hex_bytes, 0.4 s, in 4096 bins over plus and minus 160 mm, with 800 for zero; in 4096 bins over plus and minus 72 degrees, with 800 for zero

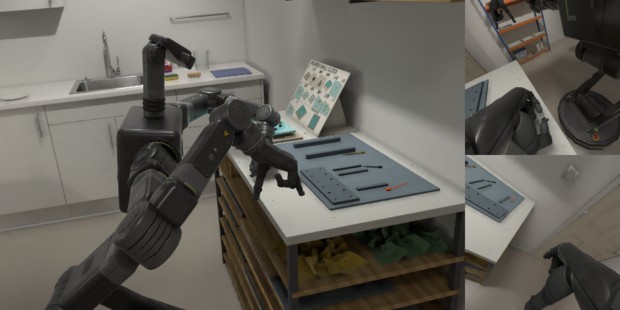R 77 460 939, 0 100 1, 100 0 9, 65, tips 15 -9 124, 15 99 126, 7 44 74, -10 40 66, -21 39 60. L 23 633 1455, -34 94 -2, -5 0 100, 10, tips 17 -29 106, 17 -65 108, 7 -43 74, -10 -40 66, -21 -39 60. Base. Camera 645, -3 36 93, 100 7 0

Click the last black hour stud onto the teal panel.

7FF8058028008008005398008008008008008008008008008008008008008008007EB80186B80594C7FFE59800800800800800800800800800800800800800800800800800800
